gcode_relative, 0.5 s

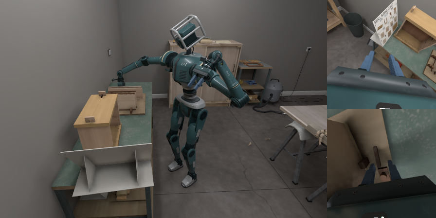R 382 -650 50, 7 8 -99, -52 -85 -10, 36. L 327 395 463, 72 0 -70, -1 -100 -1, 42. Base. Camera 976 1085 840, -48 -73 -49, -84 55 0

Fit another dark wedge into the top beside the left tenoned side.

T1 G91 G1 X0.9 Y0.7 Z-13.0
